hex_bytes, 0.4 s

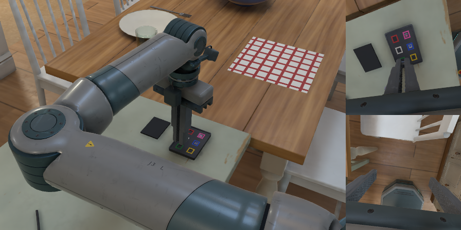R 642 468 656, 0 100 0, 88 0 -47, 128. L 30 629 668, 0 100 -1, 78 -1 -62, 7. Camera 666, 1 64 77, 100 -2 0

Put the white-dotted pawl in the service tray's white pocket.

8008018008008008000008A97EA8888078046ACFFF
